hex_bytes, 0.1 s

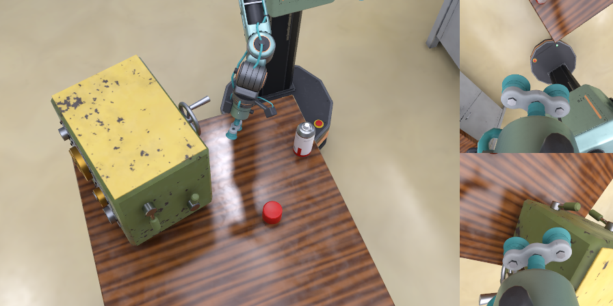R 0 1335 852, -25 91 -33, -31 -40 -86, 40. L 333 1118 1172, -3 100 -1, -86 -2 52, 40. Camera 2539, -1 86 51, 100 1 0

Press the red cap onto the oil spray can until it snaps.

96A7AD8937938F87C4000800800800800800800000
